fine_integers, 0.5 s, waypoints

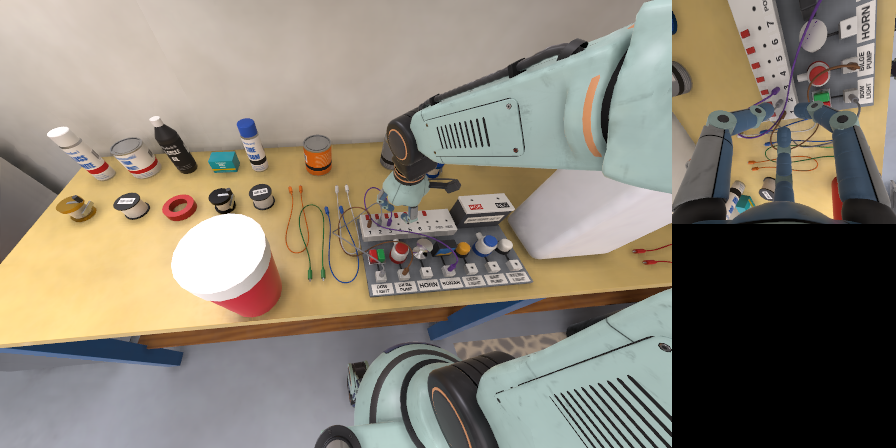R 385 10 197, 20 -17 -97, -67 70 -26, 28, tips 0 -22 147, 19 11 146, -19 11 147. Base. Head -5 55. Camera 40 204 639, 57 -5 -82, -9 -100 0
38532,971,19659,-11212,27820,-3539,2789,0,-2180,14676,1901,1093,14648,-1912,1107,14663,0,0,0,-857,9583

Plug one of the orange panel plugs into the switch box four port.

48450,15714,17687,-16299,21448,-6878,2788,0,-2186,14674,1877,1075,14637,-1921,1125,14630,-11,19,0,-865,9581
